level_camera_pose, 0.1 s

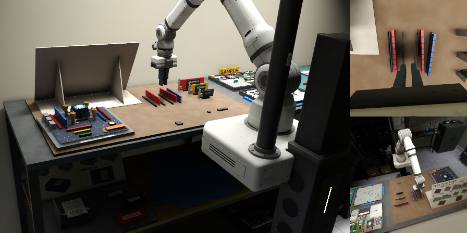R -25 481 1514, -1 100 0, 80 1 60, 12. Base. Camera 1430, 2 39 92, 100 -6 0
R494620628499600500580501560012 B500500500

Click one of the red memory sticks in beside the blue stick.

R498622636500600500580500560012
